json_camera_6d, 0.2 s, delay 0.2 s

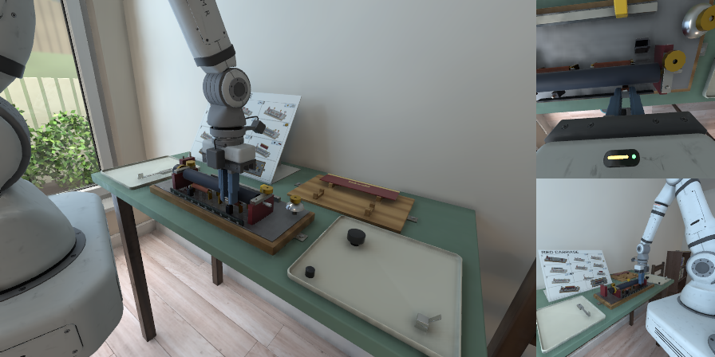R -86 40 541, -4 93 36, 80 25 -55, 13. Base. Camera 307, 4 -93 -37
{"arm": {"position": [-0.086, 0.040, 0.541], "rotation": [0.602, -0.269, 0.752, 0.798, 0.249, -0.549], "gripper": 0.013}, "base": [0.000, 0.000, 0.000]}

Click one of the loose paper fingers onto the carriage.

{"arm": {"position": [-0.086, 0.046, 0.543], "rotation": [0.603, -0.269, 0.751, 0.797, 0.249, -0.551], "gripper": 0.000}, "base": [0.000, 0.000, 0.000]}
